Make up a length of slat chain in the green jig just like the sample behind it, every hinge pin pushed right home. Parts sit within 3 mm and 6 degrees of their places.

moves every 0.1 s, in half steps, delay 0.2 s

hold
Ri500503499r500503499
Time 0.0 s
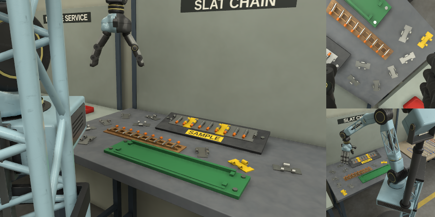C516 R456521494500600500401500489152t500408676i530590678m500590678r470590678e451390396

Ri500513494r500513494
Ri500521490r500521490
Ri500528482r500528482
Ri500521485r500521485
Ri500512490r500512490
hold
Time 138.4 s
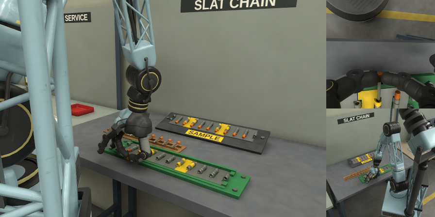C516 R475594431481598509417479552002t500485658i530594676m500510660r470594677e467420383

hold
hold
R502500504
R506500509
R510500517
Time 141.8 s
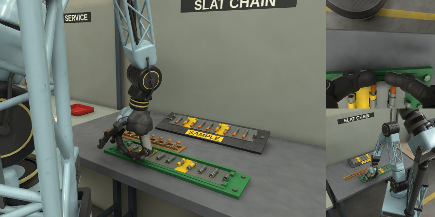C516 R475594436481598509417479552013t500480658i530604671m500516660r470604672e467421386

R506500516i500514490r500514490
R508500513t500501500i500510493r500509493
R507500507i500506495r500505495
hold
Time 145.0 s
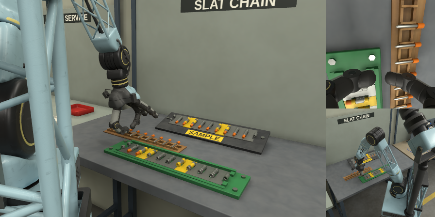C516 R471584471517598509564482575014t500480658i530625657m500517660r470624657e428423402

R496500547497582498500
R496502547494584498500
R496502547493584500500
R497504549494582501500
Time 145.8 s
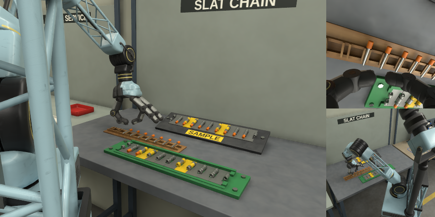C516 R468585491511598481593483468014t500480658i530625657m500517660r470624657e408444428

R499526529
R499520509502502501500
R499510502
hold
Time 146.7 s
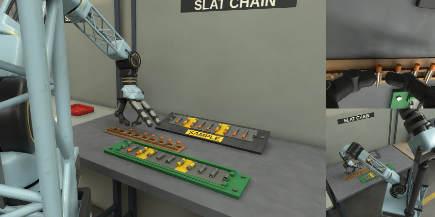C516 R467590500506598479585484449014t500480658i530625657m500517660r470624657e409456438

R503524500
R501514498
hold
hold
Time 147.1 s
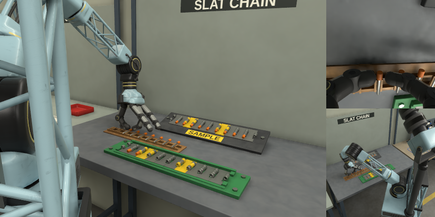C516 R468595500505597478584484449014t500480658i530625657m500517660r470624657e409458441

hold
Rt500504500m500496500
Rt500505500m500495500
Rt500505500m500495500
Rt500504500m500494500
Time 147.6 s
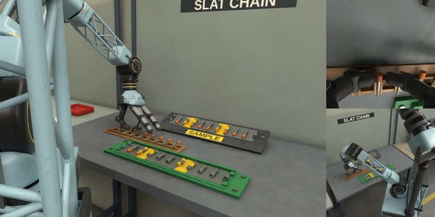C516 R468596500505598478584484449011t500481658i530625657m500516660r470624657e409459441

Rt500500499m500499499
Rt500505496i500497503m500490494r500497503
Rt500510492i500493506m500482487r500493506
Rt500515491i500493506m500477484
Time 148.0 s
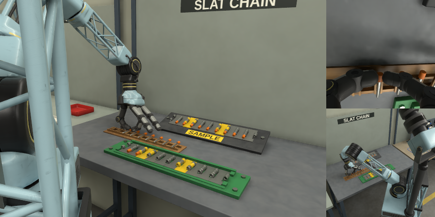C516 R468596500505598479584484449006t500484658i530625657m500513661r470624657e409459441

Rt500514491i500492506r500492506
Rt500515491i500492506m500477485r500492506
Ri500492506r500492506
Ri500492505r500492505
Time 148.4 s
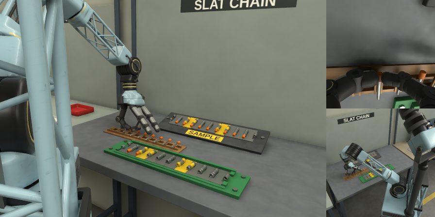C516 R468596500505598478584484449003t500485657i530617664m500511659r470617664e409459441

Ri500492505r500492505
R500490500i500492505r500492505
R501472498i500492505r500492505
R502458487500494500500i500492505r500492504
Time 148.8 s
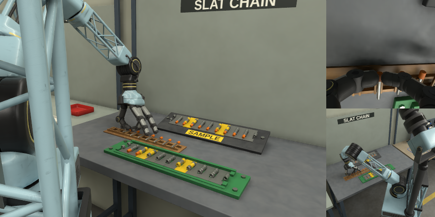C516 R468596500505598478584484449002t500485658i530607670m500511660r470607670e409459441

R506452465501484498500
R508458447501466498500
R510470434501442498500i500499500r500496501
R510484431502426497500
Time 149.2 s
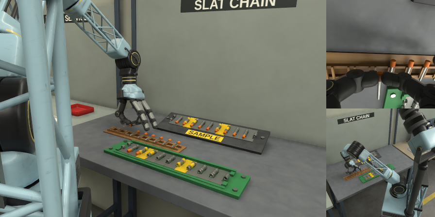C516 R469587495508598480588484456002t500485658i530599675m500511660r470598675e409452436

R508492437502420497500
R507494441504420498500i500498501
R509498443504420498500
R513498440503420500500
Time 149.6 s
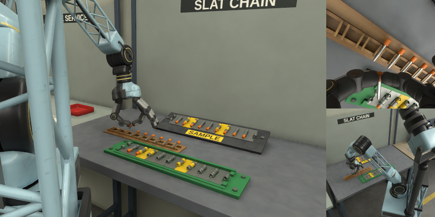C516 R471584482518598489598483507002t500485658i530598675m500511660r470594676e411438422

R510500441504420501500
R511500447504426501500
R509498453503436502500
R506498460500444503500
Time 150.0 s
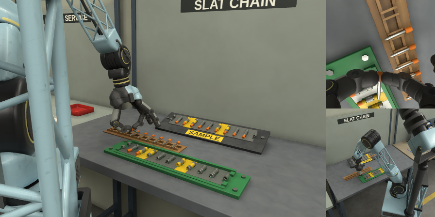C516 R474584470520598504577482561002t500485658i530596676m500511660r470594676e421427408

R508500464502450501500
R508500464502452501500e541484463
R507500466500454503500e536486467
R506500467500454503500e538488468
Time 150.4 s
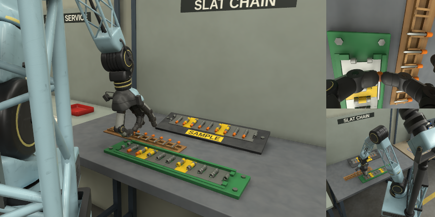C516 R475584462516598513546481586002t500485658i530596676m500511660r470594676e433420397

R508500469500456503500e539488469
R508500469500456503500e538490471
R506498470500456503500e537492472
R508500469500456503500e533494474
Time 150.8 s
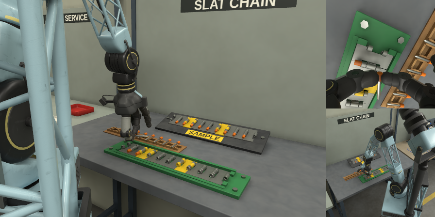C516 R477584455509598518516481597002t500485658i530596676m500511660r470594676e441418390

R508500469500456503500e529496476
R508500469499456504500e526498481
R506500470499454504500e524498483
R509500467500450503500e530498482
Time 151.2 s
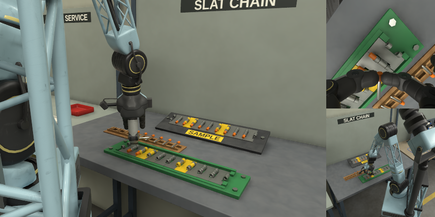C516 R478584448501598520484480597002t500485658i530596676m500511660r470594676e447416384

R508502464500446503500e533500482
R509502460499442504500e534502483
R512506449498436503500
R515510437498430503500
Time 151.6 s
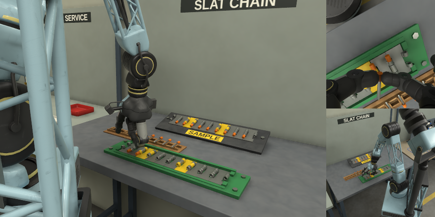C516 R479584441491598519450479584002t500485658i530596676m500511660r470594676e453416380

R512522435498444503500
R510534441496464502500
R507538463497482500500
R503534485
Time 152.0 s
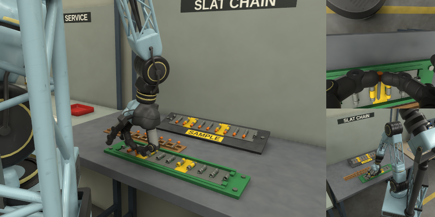C516 R482588428482598512420479556002t500485658i530596676m500511660r470594676e461417377

R502522497
R500508500
hold
hold
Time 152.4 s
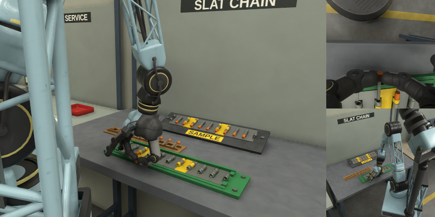C516 R483594425481598510417479552002t500485658i530596676m500511660r470594676e468420381

R501502506
R501504508
R503504510
R504502508
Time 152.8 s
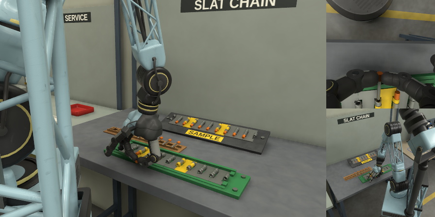C516 R483594425482598510417479552002t500485658i530596676m500511660r470594676e468420381

R504500505
hold
hold
hold
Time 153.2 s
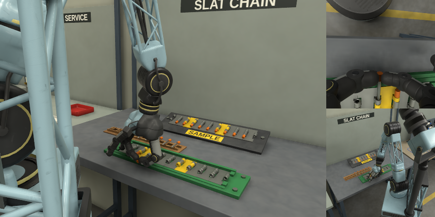C516 R484594427482598510417479552002t500485658i530596676m500511660r470594676e469420382

R502500504
R506500509
R510500514
R513500519
R514500522
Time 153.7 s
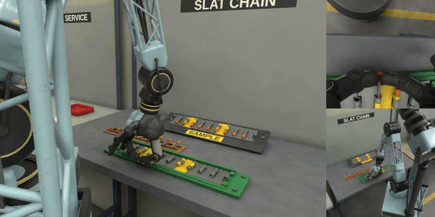C516 R484594428482598510417479552002t500485658i530596676m500511660r470594676e469421383

R515500523
R512498518
R508498516
R504500508
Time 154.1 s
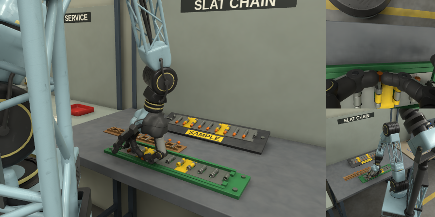C516 R487594433482598510417479552002t500485658i530596676m500511660r470594676e470422385

hold
hold
hold
Rt500508495m500488493
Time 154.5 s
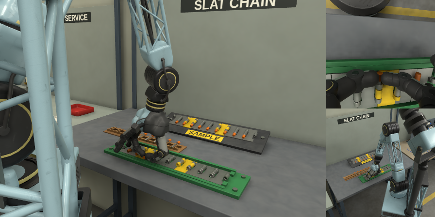C516 R488594434482598510417479552002t500485658i530596676m500511660r470594676e470423386

Rt500499500m500499500
Rm500501500
Rt500499500
Rt500499500m500502500
Rt500498500i500502499m500502500r500502499
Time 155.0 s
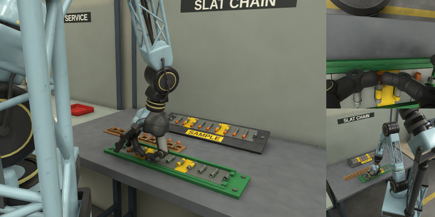C516 R488594434482598510417479552003t500484658i530596676m500511660r470594676e470422386

Rt500496500i500505497m500505500r500506498
Rt500497500i500516491m500504500r500515492
Ri500517490r500516491
Ri500515491r500515491
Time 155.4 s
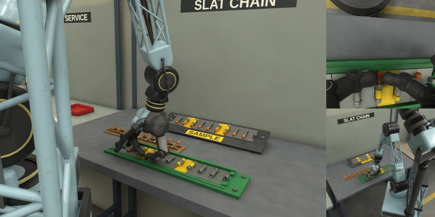C516 R488594434482598510417479552007t500483658i530597675m500513660r470596675e470422386

hold
hold
R495500494
R487500484
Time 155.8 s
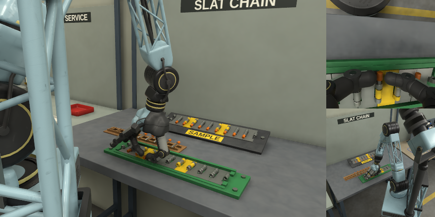C516 R488594434482598510417479552012t500481657i530615665m500516660r470614665e470422386

R480500480
R475498487
R477498498
R481498506i500503497r500504497
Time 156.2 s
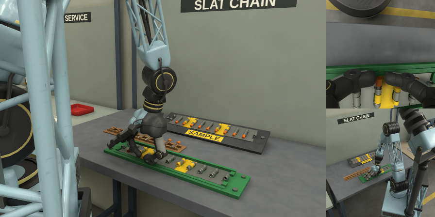C516 R486594431482598510417479552012t500481657i530616664m500516660r470615665e469422385

R490500515i500506495r500506495
R500500517i500507494r500507494
R506500516i500506495r500506495
R506500512
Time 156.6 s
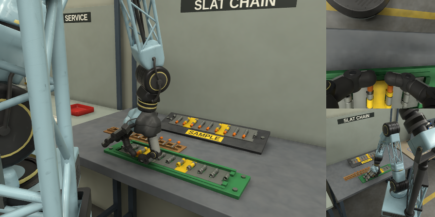C516 R482594432482598510417479552012t500481658i530618663m500516660r470618663e468421385

R506500509i500502498
hold
R503498502500500500500
hold
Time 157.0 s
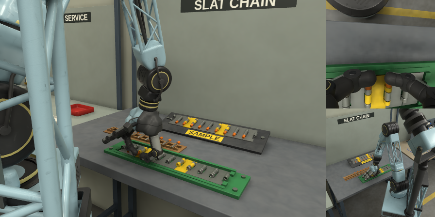C516 R483594435481598510417479552012t500481658i530624658m500516660r470624657e468422386

hold
R498498499m500501500
R498492496t500499501
R497478498r500501499
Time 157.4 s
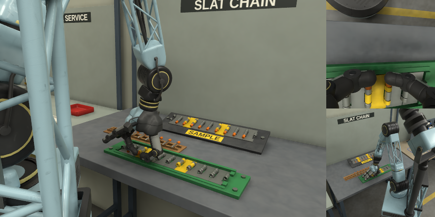C516 R483594435481598510417479552012t500481658i530624657m500516660r470624657e468422386

R497464508500502500500t500499500
R495462531500520500500
R496466554501542498500
R493478559501562498500
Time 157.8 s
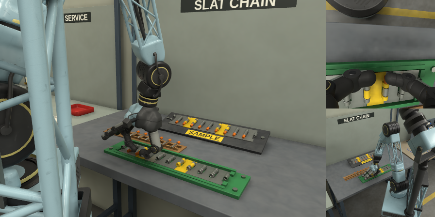C516 R482590435482598510417479552013t500480658i530624657m500517660r470625657e465420383

R491488550502572497500
R494494540502570497500
R495498531501560496500
R495498528501554496500
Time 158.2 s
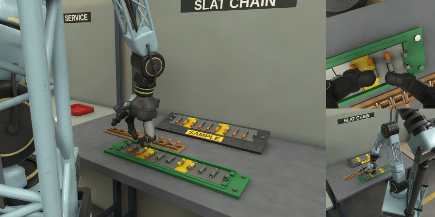C516 R481585446489598517445480581014t500480658i530624657m500517660r470625657e457418384

R495498528501550496500
R497498525501548496500
R497500525500548497500e468504521
R495500524500546497500e472504519
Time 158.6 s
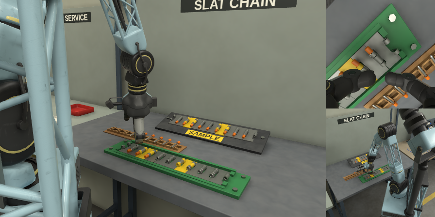C516 R480584453499598520482481597014t500480658i530624657m500517660r470625657e448418388

R497500525500546497500e468506521
R495500524500546497500e463508525
R494500525500546497500e462510529
R496500527498548496500e461512531
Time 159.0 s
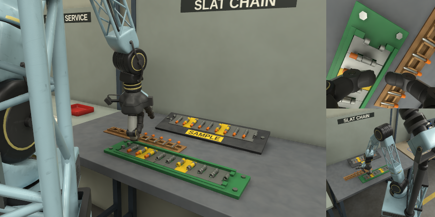C516 R480584458507598518516481597014t500480658i530624657m500517660r470625657e442419392

R497500528498550496500e462514532
R497500528498550496500e458518534
R496500529498554499500e448522542
R496500534497562498500e437530551
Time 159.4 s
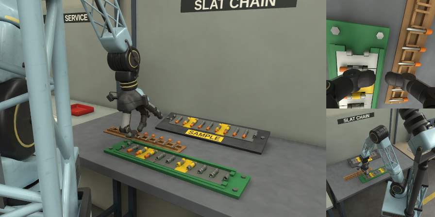C516 R479584463515598513548482586014t500480658i530624657m500517660r470625657e434421398

R495500538497568498500e432538557
R496500544497574498500e433546563
R496500547496580499500e438554566
R496502547494582498500e448558569
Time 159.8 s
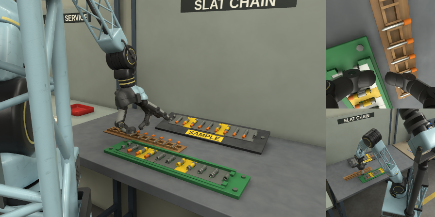C516 R478584470520598503581482556014t500480658i530624657m500517660r470625657e422427408

R496504547494584501500e461562568
R497504549496584502500e474564567
R499504553496582502500
R496510561496566502500
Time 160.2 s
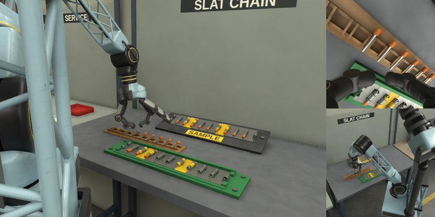C516 R477584479517598487599483501014t500480658i530624657m500517660r470625657e411439422

R496518564497548500500
R498524548499528502500
R498526523
R501518506
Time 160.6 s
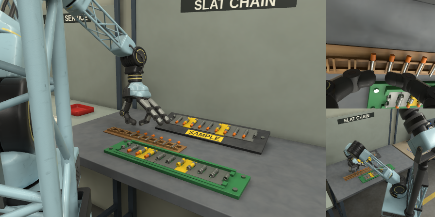C516 R476586492508597478587483454014t500480658i530624657m500517660r470625657e408453436

hold
hold
hold
hold
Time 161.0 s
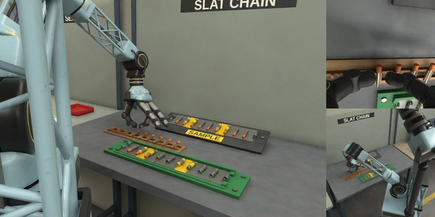C516 R476590495506597478585483450014t500480658i530624657m500517660r470625657e409457439

R501514498
R501526498
R501530498
R501524498
